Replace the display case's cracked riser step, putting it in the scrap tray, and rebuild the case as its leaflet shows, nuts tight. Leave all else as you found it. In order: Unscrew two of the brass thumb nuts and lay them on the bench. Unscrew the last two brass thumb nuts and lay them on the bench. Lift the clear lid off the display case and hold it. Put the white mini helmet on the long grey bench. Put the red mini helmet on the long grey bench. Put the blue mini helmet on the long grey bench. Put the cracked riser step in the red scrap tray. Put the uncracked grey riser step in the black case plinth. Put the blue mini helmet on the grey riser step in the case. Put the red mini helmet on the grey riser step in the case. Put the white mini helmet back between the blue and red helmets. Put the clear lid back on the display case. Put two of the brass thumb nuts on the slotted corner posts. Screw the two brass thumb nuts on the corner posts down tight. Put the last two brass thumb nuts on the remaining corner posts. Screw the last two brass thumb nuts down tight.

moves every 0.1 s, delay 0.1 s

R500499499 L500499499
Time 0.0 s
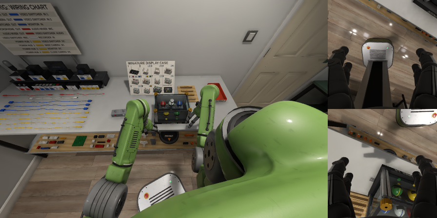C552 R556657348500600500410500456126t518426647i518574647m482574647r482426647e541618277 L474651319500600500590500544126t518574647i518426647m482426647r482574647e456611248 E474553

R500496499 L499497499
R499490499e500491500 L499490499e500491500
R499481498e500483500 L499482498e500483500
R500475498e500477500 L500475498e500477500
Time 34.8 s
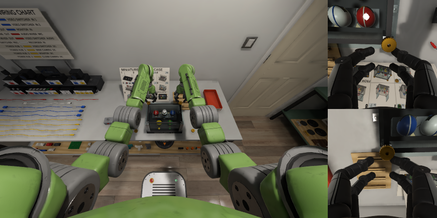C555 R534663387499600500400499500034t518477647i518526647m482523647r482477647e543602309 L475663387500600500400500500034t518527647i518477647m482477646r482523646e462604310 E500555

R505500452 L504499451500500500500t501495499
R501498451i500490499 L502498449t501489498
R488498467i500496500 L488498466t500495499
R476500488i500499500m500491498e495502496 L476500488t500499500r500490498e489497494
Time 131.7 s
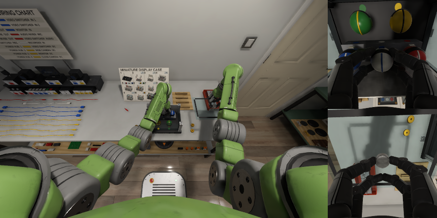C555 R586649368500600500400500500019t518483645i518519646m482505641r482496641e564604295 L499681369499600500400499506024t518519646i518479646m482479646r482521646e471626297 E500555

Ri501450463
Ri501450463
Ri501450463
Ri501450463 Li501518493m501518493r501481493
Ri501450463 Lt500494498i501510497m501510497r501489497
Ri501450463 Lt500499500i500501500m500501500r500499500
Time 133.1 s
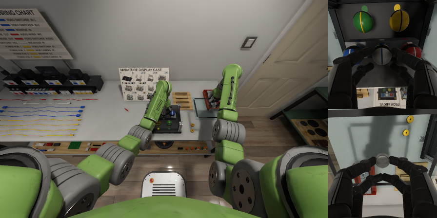C555 R584649368500600500400500500019t518483645i518518646m482505641r482496641e562604294 L499670368499600500400499506034t519524646i518474646m482474646r482526647e471624298 E500555

R454499496i501450463 L493452498
R443498496i501450463 L484466495r500501500
R437498496i501450463 L472482492499499500500t500501500
R434498496i501450463 L458492488
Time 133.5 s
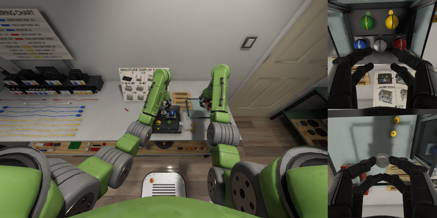C555 R564649367500600501400500500019t518483645i518519646m482505641r482496641e553605291 L495654368500600501400500506036t519526646i518474646m482474646r482526647e469619299 E500555

R435498496i501450463 L446498484500499500500
R435498496i501450463 L437499482500498500500
R435498495i501450463e476500502 L434500481m500499500
R435498496i501450463 L434502482499498500500
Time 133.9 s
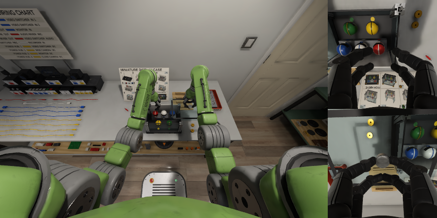C555 R538649366500600500400500500019t518483645i518519646m482505641r482496641e544604290 L473653362500600501400500503037t519527646i518474646m482474646r482527647e457619289 E500555

R436498496i501450463 L440510483499498501500
R438499497i501450463 L448523486499498501500
R445500497501500501500i501450463 L461539489
R455505497i501450463 L475554493
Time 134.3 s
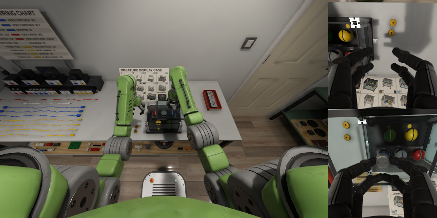C555 R512650365500600500400500500019t518483645i518519646m482505641r482496641e533603293 L450660356501600500400501501037t519527646i518474646m482473646r482527647e450626283 E500555

R469510497i501450463 L488560495
R484515498i501450463 L496558497
R494513498i501450463 L501548498
R500507498i501450463 L502533499
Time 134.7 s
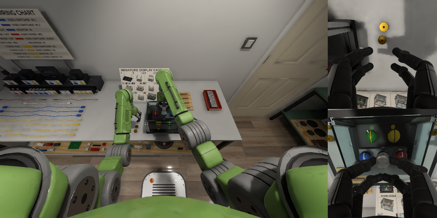C555 R500655364500600501400500501019t518483645i518519646m482505641r482496641e530604293 L445684354500600499400500501037t519527646i518474646m482473646r482527647e449636279 E500555

Ri501450463 L502518499
Ri501450463 L501507498
Ri501450463 L501501499
R500498499i501450463
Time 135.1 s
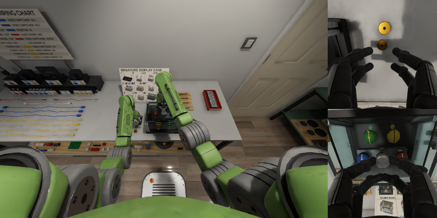C555 R500656364500600501400500500019t518483645i518519646m482505641r482496641e530605293 L445691354500600500400500501037t519527646i518474646m482473646r482527647e449638278 E500555

Ri501450463
Ri501450463
Ri501450463
Ri501450463 L502499499
Ri501450463
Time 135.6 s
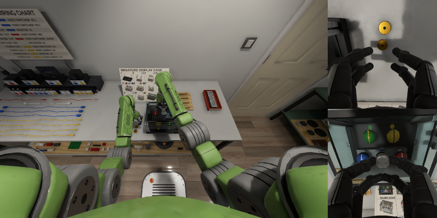C555 R500656364500600501400500500019t518483645i518519646m482505641r482496641e530605293 L445691355500600500400500501037t519527646i518474646m482473646r482527647e449638278 E500555

Ri501450463
Ri501450463
Ri501450463
Ri501450463
R502499499i501450463
R503501499i501450463
R502503499i501450463
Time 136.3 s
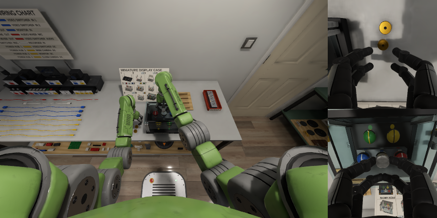C555 R500657364500600501400500500019t518483645i518519646m482505641r482496641e530605293 L445691355500600500400500501037t519527646i518474646m482473646r482527647e449638278 E500555

R501504499i501450463
R501503499i501450463
R501503499i501450463
R501504498i501450463
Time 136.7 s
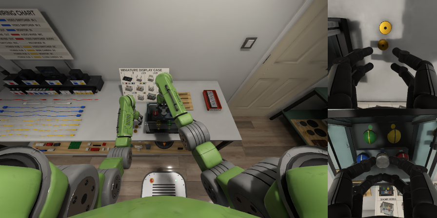C555 R500659364500600501400500500019t518483645i518519646m482505641r482496641e530606293 L445691355500600500400500501037t519527646i518474646m482473646r482527647e449638278 E500555

R501504498i501450463
R500505498i501450463
R500504499i501450463
R501503499i501450463
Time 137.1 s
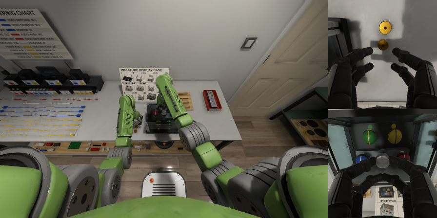C555 R500662364500600501400500500019t518483645i518519646m482505641r482496641e530607292 L445691355500600500400500501037t519527646i518474646m482473646r482527647e449638278 E500555

Ri501450463
Ri501450463
Ri501450463
Ri501450463 L501499499
R501500499t500521491i501468484m500480488r500520488
R501500499500499500500t500502499i500496499m500498499r500502499
Rt500499500i500501500m500501500r500499500
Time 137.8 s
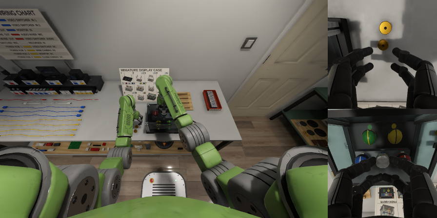C555 R500662365500600501400500500020t518482646i518519646m482505641r482495641e530608293 L445691355500600500400500501037t519527646i518474646m482473646r482527647e449638278 E500555

Rt500499500i500501500m500501500r500499500
R501497499t500499500i500501500m500501500r500499500
R501489498500501500500t500498500i500501500m500501500r500499500
R505482498t500491500i500507500m500513502r500487502
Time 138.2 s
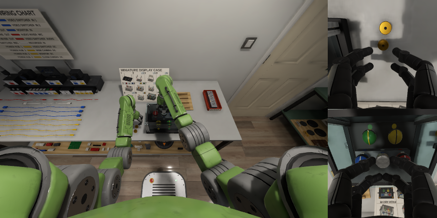C555 R501661364500600501400500500026t518480646i518522647m482508642r482493642e530607293 L445691355500600500400500501037t519527646i518474646m482473646r482527647e449638278 E500555

R511477497500500500500t500490501i500510500m500518504r500482504
R523480496i500507500m500517504r500482504
R536489495i500503500m500511503r500488503
R550497493m500506501
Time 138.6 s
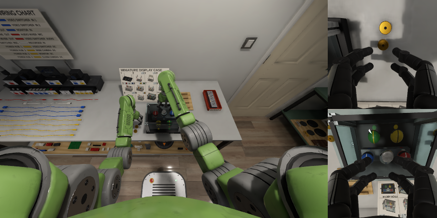C555 R507654364500600501400500500044t518471647i518530647m482525646r482475646e534605290 L445691355500600500400500501037t519527646i518474646m482473646r482527647e449638278 E500555

R560500492r500497501
R567500491m500502500r500498500
R568502491
R566509491499500499500e523512492 Le500499501
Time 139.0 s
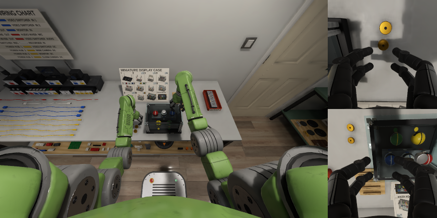C555 R532653361499600501400499500044t518470647i518530647m482529646r482471647e545607284 L445691355500600500400500501037t519527646i518474646m482473646r482527647e449638278 E500555

R560523492e519519494 Le500498501
R549539493m500501500e515525494 Le500497501
R535553495
R522560497
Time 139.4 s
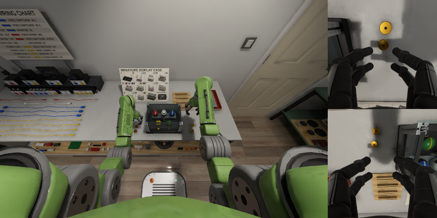C555 R555665358499600500400499500044t518470647i518530647m482530646r482470646e551617281 L445691355500600500400500501037t519527646i518474646m482473646r482527647e449637278 E500555

R511560498
R503550499
R500534499
R499519499
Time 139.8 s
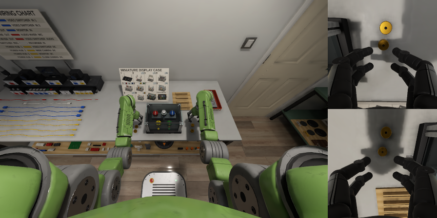C555 R559688357499600499400499500044t518470647i518530647m482530646r482470646e552625280 L445691355500600500400500501037t519527646i518474646m482473646r482527647e449637278 E500555

R499508499
hold
hold
hold
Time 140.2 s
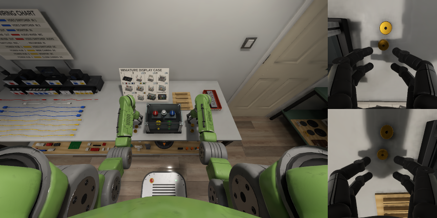C555 R559691357500600500400500500044t518470647i518530647m482530646r482470646e552625280 L445691355500600500400500501037t519527646i518474646m482473646r482527647e449637278 E500555

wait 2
R499500499
hold
R499499499
hold
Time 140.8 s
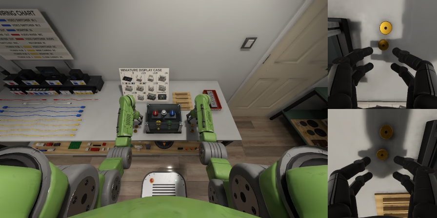C555 R559691357500600500400500500044t518470647i518530647m482530646r482470646e552626280 L445691355500600500400500501037t519527646i518474646m482473646r482527647e449637278 E500555

hold
R500507500 L499506499t500503500i500496500m500497500r500503500
R500514500 L498514498
R500518500 L498519498r500503500
R500518499500500500500 L499519499t500501500
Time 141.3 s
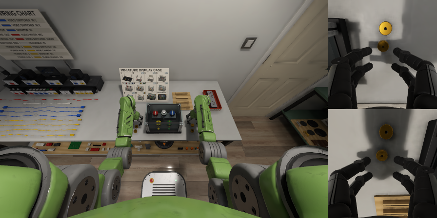C555 R558695358500600500400500500044t518470647i518530647m482530646r482470646e552627281 L445695355500600500400500501043t519529646i518471647m482471646r482529647e449638278 E500555

R500515499 L500515499
R500510499 L500510499501500500500
hold
hold
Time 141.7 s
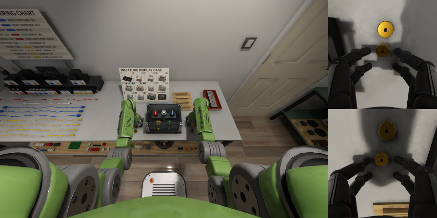C555 R559701357500600499400500500044t518470647i518530647m482530646r482470646e552628281 L445701354500600500400500501044t519530646i518470647m482470646r482530647e449639277 E500555

R500499499 L500499499
hold
hold
hold
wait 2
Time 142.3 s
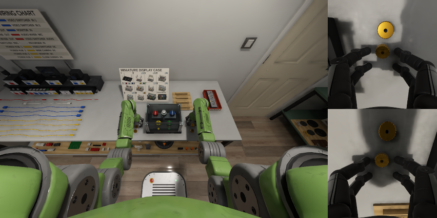C555 R559701358500600500400500500044t518470647i518530647m482530646r482470646e552628281 L445701355500600500400500501044t519530646i518470647m482470646r482530647e449639277 E500555

L499499499
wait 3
Rt500506500i500494500m500495500r500505500 L501500499t500495500i500505500m500505500r500494500
R500500499500499500500t500512500i500489500m500489500r500511500 L501500499500499500500t500489500i500511500m500511500r500489500
Rt500513500i500488500m500489500r500512500 Lt500488500i500512500m500512500r500488500
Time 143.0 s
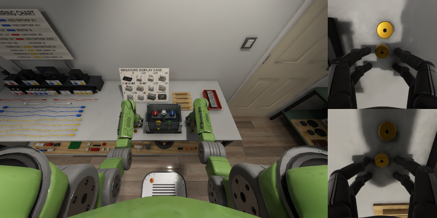C555 R559701358500600500400500500038t518473647i518527647m482528646r482473646e552628281 L445701355500600500400500501039t519527646i518472647m482473646r482527647e449639277 E500555

R500500498500500500500t500506500i500489500m500489500r500511500 L500499500500500500500t500490500i500511500m500511500r500489500
Rt500503500i500498500m500495500r500505500 Lt500497499i500505498m500505498r500494498
Rt500501499i500500499m500495500r500504500 L500500499t500492496i500513494m500511495r500489495
Rt500508497i500490496m500494497r500507497 Lt500486493i500522490m500517491r500483491
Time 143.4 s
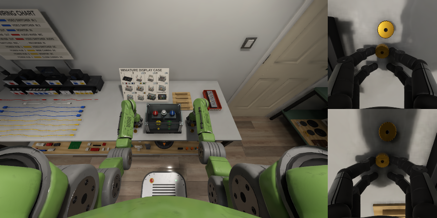C555 R559701357500600500400500500023t518481647i518520647m482516646r482484647e552628281 L445701355500600500400500500023t519519647i518480647m482485645r482515646e449639277 E500555

R500499499500501500500t500514495i500480493m500486494r500515494 Lm500515493r500485493
R500499499t500518493i500474489m500481491r500520490 Lt500483494i500522492m500511496r500489496
R500498499r500514493 L500498499t500484494
R500494499t500518493i500474489m500489495r500511495 L500493499t500487495i500519493m500505498r500494498
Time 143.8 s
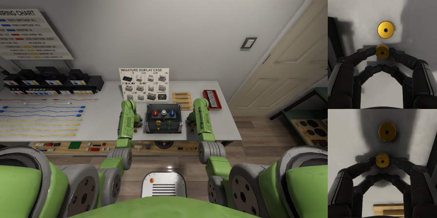C555 R559701357500600500400500500020t518483647i518519646m482506642r482495642e552628281 L445701355500600500400500500021t519518646i518481646m482494641r482506642e449639277 E500555

R500488499 L500486499t500492498i500513496m500499501r500501501
R500474499500499500500 L500472499
R500461499 L500458499t500493498i500511497m500498501r500502501
R497448502500496500500 L501446501500498500500t500492497i500512496
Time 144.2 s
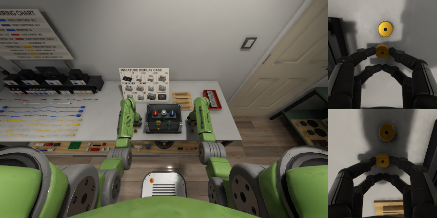C555 R559694357500600500400500500020t518483647i518519647m482506642r482495642e552625280 L445693354500600500400500500022t519518647i518481646m482493643r482507643e449637277 E500555

R492441505500491500500 L503439504499495500500t500490496i500514495m500502499r500498499
R483438512500480500500 L508436511499487500500t500488495i500517494m500505498r500495498
R474439519499469500500 L513438520499478500500t500487495i500519493m500507497r500493497
R463447527499456500500e494482520 L521449530499466500500t500486494i500521491m500508496r500492496e507462536
